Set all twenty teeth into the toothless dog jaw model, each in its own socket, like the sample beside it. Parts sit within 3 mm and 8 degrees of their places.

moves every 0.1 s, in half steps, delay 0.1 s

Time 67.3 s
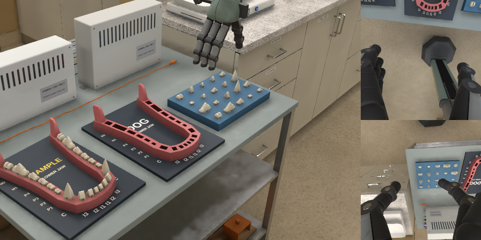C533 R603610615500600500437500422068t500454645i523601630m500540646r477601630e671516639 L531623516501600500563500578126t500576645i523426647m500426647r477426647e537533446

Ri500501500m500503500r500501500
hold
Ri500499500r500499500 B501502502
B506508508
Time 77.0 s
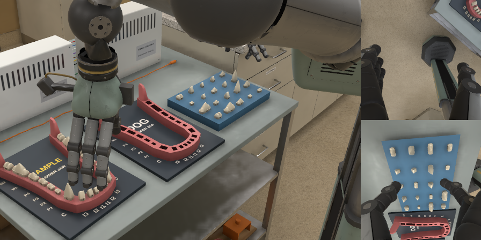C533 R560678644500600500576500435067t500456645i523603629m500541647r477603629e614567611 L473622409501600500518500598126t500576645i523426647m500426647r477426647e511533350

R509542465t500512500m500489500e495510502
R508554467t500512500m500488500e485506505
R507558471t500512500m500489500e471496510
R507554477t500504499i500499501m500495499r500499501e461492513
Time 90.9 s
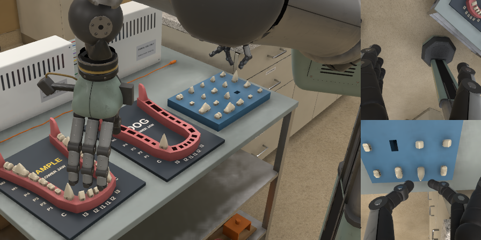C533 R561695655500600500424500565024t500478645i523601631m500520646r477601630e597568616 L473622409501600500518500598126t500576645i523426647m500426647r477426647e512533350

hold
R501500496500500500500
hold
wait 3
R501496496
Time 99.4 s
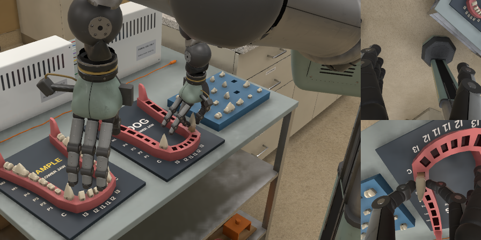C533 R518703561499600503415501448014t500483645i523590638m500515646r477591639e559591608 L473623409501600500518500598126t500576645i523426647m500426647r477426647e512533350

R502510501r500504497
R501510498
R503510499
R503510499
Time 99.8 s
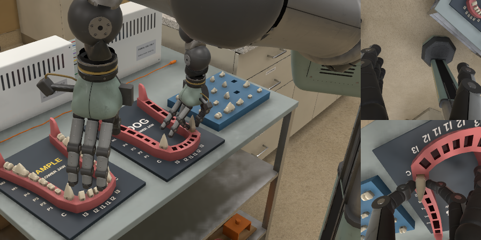C533 R518705562499600503414501448014t500483645i523590638m500515646r477593637e559592607 L473623409501600500518500598126t500576645i523426647m500426647r477426647e512533350

R502506501
hold
hold
hold
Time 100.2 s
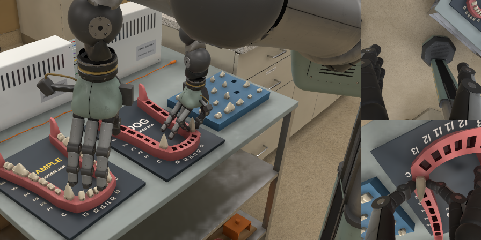C533 R518707562499600503415501448014t500483645i523590638m500515646r477593638e559592607 L473623409501600500518500598126t500576645i523426647m500426647r477426647e512533350

Rt500501500m500497499r500502499
R503498499t500501500m500499500r500501500
Rt500499500m500501500
hold
R500496500t500499500m500501500
R500492500t500498500m500501500
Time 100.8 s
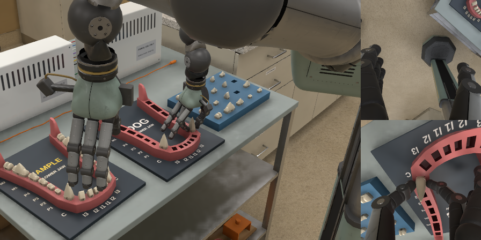C533 R518707561499600503415501448017t500482645i523590638m500517646r477592638e559592607 L473623409501600500518500598126t500576645i523426647m500426647r477426647e512533350

R502484501t500496500m500504500
R503476499t500496500i500502499r500502498
R503458499500498500500i500507495r500506495
R503444503500494500500t500498500i500509493m500502500r500505496
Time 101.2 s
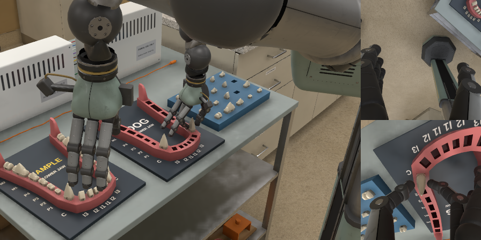C533 R518704562499600503415501448023t500479645i523591638m500519646r477592638e559591608 L473623409501600500518500598126t500576645i523426647m500426647r477426647e512533350

R505446510500486500500i500508493
R508458514500478500500t500499500i500506495r500510492
R508476518500470500500
R511492523500466500500r500507494
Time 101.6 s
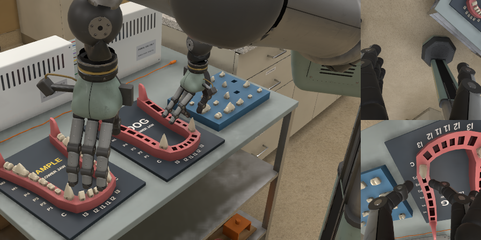C533 R519693563498600503420500440026t500478645i523600631m500521647r477595636e563585611 L473623409501600500518500598126t500576645i523426647m500426647r477426647e512533350

R510498525498464499500r500503497
R510500525498464499500
R510500525500464500500
R511498523501464498500r500501499
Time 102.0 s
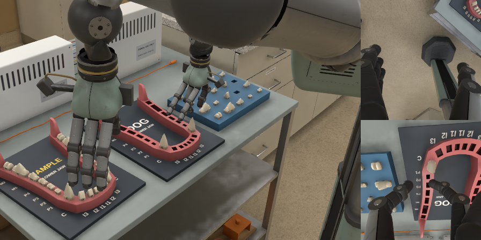C533 R520692568498600502436500423026t500477645i523602629m500521647r477601630e568583613 L473623409501600500518500598126t500576645i523426647m500426647r477426647e512533350

R511498523501462498500i500501500
R510498525500462500500
R510500525498464499500e513486505
R512500524498464499500e511484504
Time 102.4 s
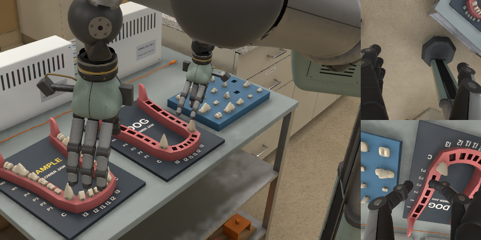C533 R522692574498600501464501407026t500477645i523603629m500521647r477602629e572580614 L473623409501600500518500598126t500576645i523426647m500426647r477426647e512533350

R509498522500464500500i500501499
R511498523500464500500
R511498523500464500500
R511498523500462500500
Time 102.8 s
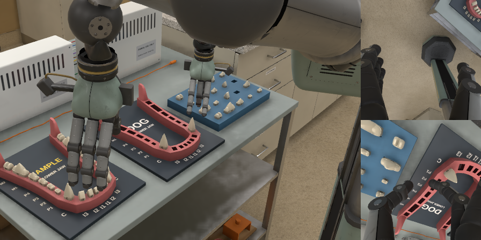C533 R524692579499600500487500401027t500477645i523601630m500521647r477602629e575577615 L473623409501600500518500598126t500576645i523426647m500426647r477426647e512533350

R510498525500462500500
R510500525500464500500
R511500523501464498500
R511498523501464498500
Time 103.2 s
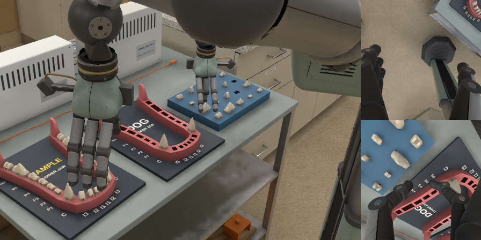C533 R526692585499600500518500402027t500477645i523601630m500521647r477602629e579576615 L473623409501600500518500598126t500576645i523426647m500426647r477426647e512533350

R510498525500464500500
R511498523500464500500
R511498523500464500500
R511500523500462500500
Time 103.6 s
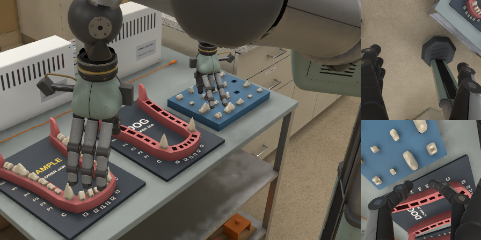C533 R528692590500600500544500410027t500477645i523601630m500521647r477602629e582574616 L473623409501600500518500598126t500576645i523426647m500426647r477426647e512533350

R511506523500462500500
R509514522501464498500
R508524518500472500500
R506532513500478500500
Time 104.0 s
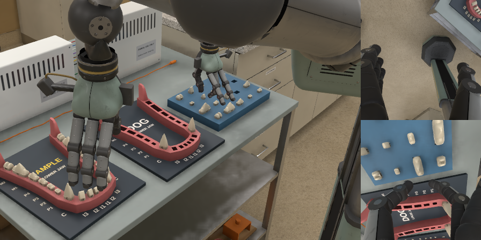C533 R530694596500600500568500426027t500477645i523601630m500521647r477602629e583574616 L473622409501600500518500598126t500576645i523426647m500426647r477426647e512533350

R505530508500488500500
R504520501500494500500
hold
R503500499
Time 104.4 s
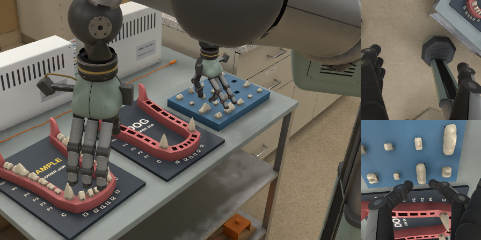C533 R530700598500600500575500434027t500477645i523601630m500521647r477602629e581576615 L473623409501600500518500598126t500576645i523426647m500426647r477426647e512533350

hold
hold
R501512496
R501526496
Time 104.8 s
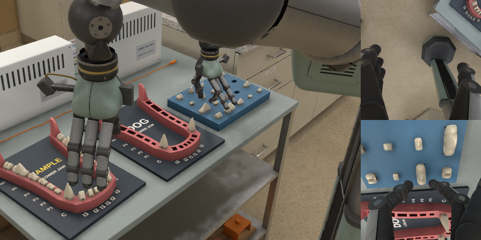C533 R530701598500600500575500434027t500477645i523601630m500521647r477602629e581576615 L473623409501600500518500598126t500576645i523426647m500426647r477426647e512533350

R503528497
R503524499
R503524499
R501524498t500502500i500501499m500498500
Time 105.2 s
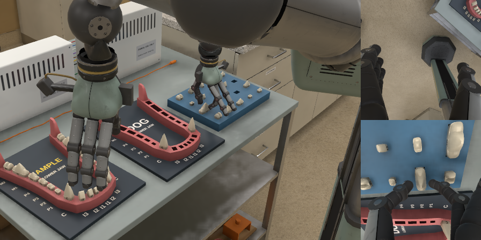C533 R531707598500600500575500434027t500477645i523601630m500521647r477602629e579579615 L473623409501600500518500598126t500576645i523426647m500426647r477426647e512533350

R501518498t500505500m500495500
R503512499
Rt500505500m500495500
Rt500505500m500499500
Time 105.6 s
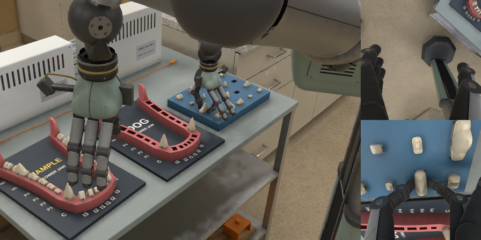C533 R530710598500600500575500434019t500481645i523601631m500518647r477602629e577581614 L473623409501600500518500598126t500576645i523426647m500426647r477426647e512533350

R503502499t500501500
Rt500503499i500501499m500494498r500499501
Rt500504498i500497502m500489496r500494505
Ri500495504
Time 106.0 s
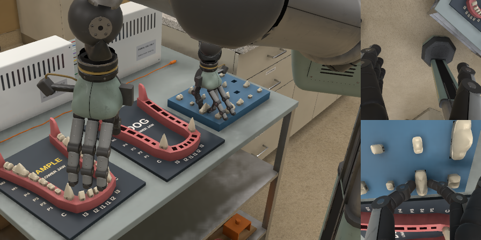C533 R530710598500600500575500434018t500482645i523600631m500518647r477602630e577581614 L473623409501600500518500598126t500576645i523426647m500426647r477426647e512533350

Rt500505498i500494504m500490497r500494505
Ri500497502m500491497r500494505
Ri500499501r500493505
Ri500501499r500493505
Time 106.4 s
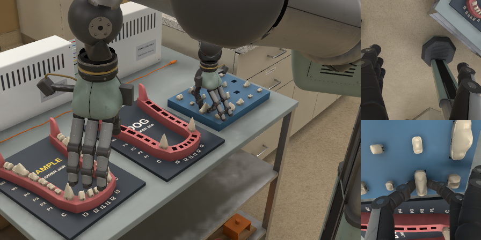C533 R530710598500600500575500434017t500483644i523590639m500517646r477595635e577581614 L473623409501600500518500598126t500576645i523426647m500426647r477426647e512533350

Rr500494504
Rr500495503
Ri500497502
Rt500504499m500492498
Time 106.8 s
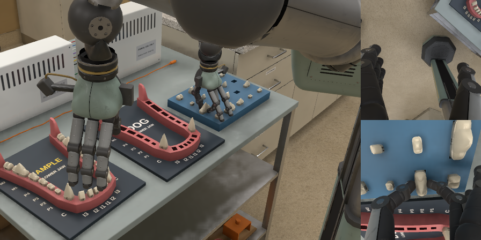C533 R531711598500600500575500434017t500483644i523591639m500517646r477587641e577581614 L473623409501600500518500598126t500576645i523426647m500426647r477426647e512533350

R501498498m500493498r500499501
R501496498t500503499i500500499r500499500
R501492498i500502498m500494498r500501499
R501486498i500501499
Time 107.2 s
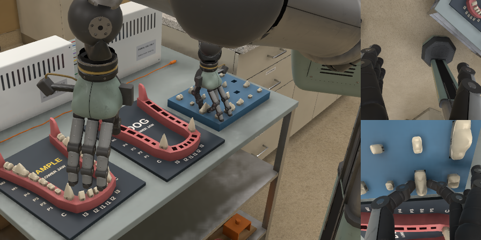C533 R530710598500600500575500434017t500482645i523587640m500517646r477585642e577581614 L473623409501600500518500598126t500576645i523426647m500426647r477426647e512533350

R503480499r500503498
R503478499
R501472498
R497460497500502500500r500501499
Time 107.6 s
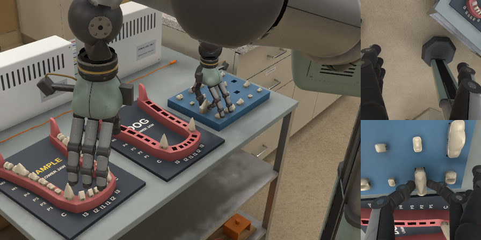C533 R531706598500600500575500434017t500482645i523588640m500517646r477588640e579580615 L473622409501600500518500598126t500576645i523426647m500426647r477426647e512533350

R491450495500506500500t500503499i500501499r500501499
R479456488502514501500
R465470480502520501500e473498498
R450486473500528500500e453508495
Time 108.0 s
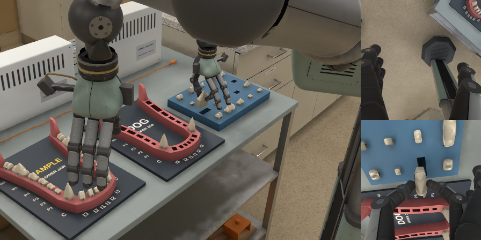C533 R527697596500600500570500429017t500482645i523589639m500517646r477589639e581576615 L473622409501600500518500598126t500576645i523426647m500426647r477426647e512533350

R441496469500534500500
R440500467500536500500
R440498467502536501500
R440498467502534501500
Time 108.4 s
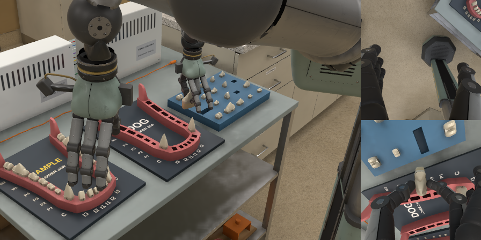C533 R514697589500600500550500414017t500482645i523589639m500517646r477589639e570579614 L473623409501600500518500598126t500576645i523426647m500426647r477426647e512533350

R440498467502534501500
R440498467500536500500
R440498467500536500500
R440498467502534501500
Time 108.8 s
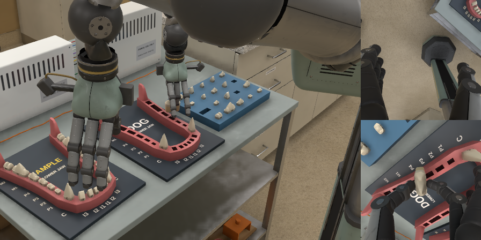C533 R501697582500600501526500403017t500482645i523589639m500517646r477589639e558584610 L473623409501600500518500598126t500576645i523426647m500426647r477426647e512533350

R440498467502534501500
R440498467502536501500e441510469
R442498468502536501500
R439498469501536503500
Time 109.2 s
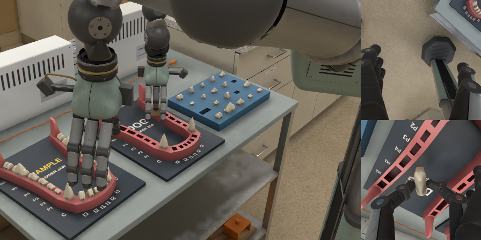C533 R487697575501600502499502400017t500482645i523589639m500517646r477589639e546587603 L473623409501600500518500598126t500576645i523426647m500426647r477426647e512533350

R440498467499536502500
R442498468500534500500
R439498469502534501500
R441498469502534501500
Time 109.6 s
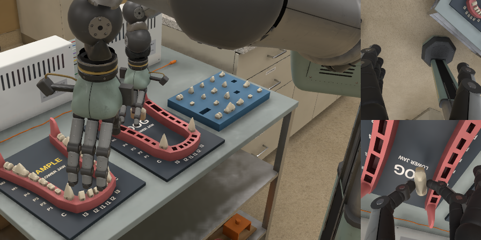C533 R474697568501600501473501404017t500482645i523589639m500517646r477589639e535591595 L473623409501600500518500598126t500576645i523426647m500426647r477426647e512533350

R444498468500534500500
R456502475500528500500
R468506482502520501500
R485510490501510503500
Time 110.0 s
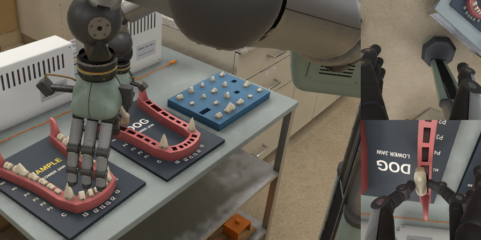C533 R462697562501600501451502413017t500482645i523589639m500517646r477589639e525593585 L473623409501600500518500598126t500576645i523426647m500426647r477426647e512533350

R495508496
R501504503
R502500501500500500500
hold
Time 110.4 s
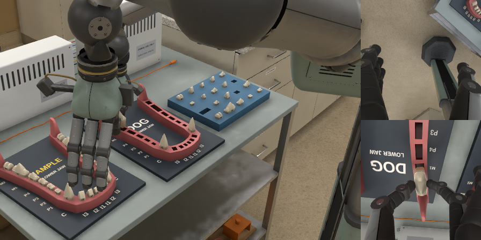C533 R461699561501600502449502414017t500482645i523589639m500517646r477589639e523595582 L473623409501600500518500598126t500576645i523426647m500426647r477426647e512533350

hold
R502498501
R504502501494502500500
R506506502491502501500
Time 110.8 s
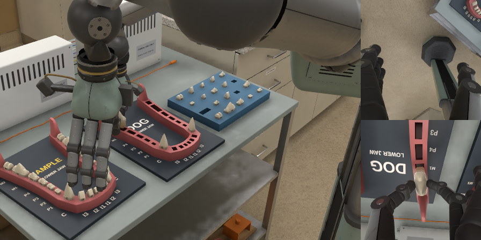C533 R461699561501600502449502414017t500482645i523589639m500517646r477589639e522595582 L473623409501600500518500598126t500576645i523426647m500426647r477426647e512533350

R505508504494502500500
R504506501
R502506501
R503508499
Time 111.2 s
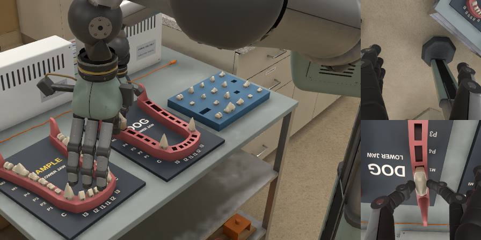C533 R461701561501600497448498415017t500482645i523589639m500517646r477589639e523596582 L473623409501600500518500598126t500576645i523426647m500426647r477426647e512533350

R504508500
R504508501
R502508501
R503510499
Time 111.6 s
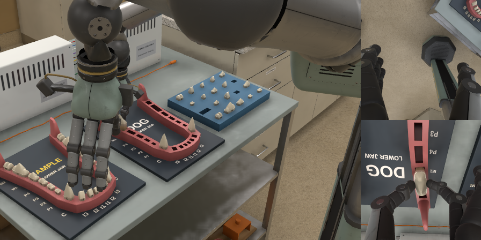C533 R461703561501600497448498415017t500482645i523589639m500517646r477589639e523597581 L473623409501600500518500598126t500576645i523426647m500426647r477426647e512533350

R503510499
R502508501
R502508501
R502508501
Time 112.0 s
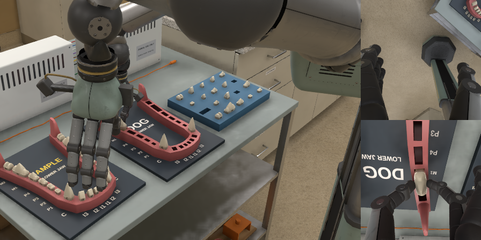C533 R461706561501600497448498415017t500482645i523589639m500517646r477589639e523598580 L473623409501600500518500598126t500576645i523426647m500426647r477426647e512533350

hold
hold
Rm500495499r500501500
Rt500502500m500498500
Rt500499500m500500499r500499500
